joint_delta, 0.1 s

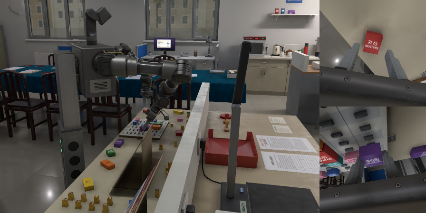R joints 88 30 -126 118 -42 10 29, 312 -146 67, -43 31 -85, -59 -81 0, 37. L joints 93 38 -123 97 -58 -1 -24, 511 323 62, 0 0 -100, 15 -99 0, 54. Torso joints 789. Base. Camera -298 -1717 678, 40 88 -28, 91 -41 0

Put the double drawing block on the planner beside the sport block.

R490496499493503494495490 L488496499490508496495500 B500500500
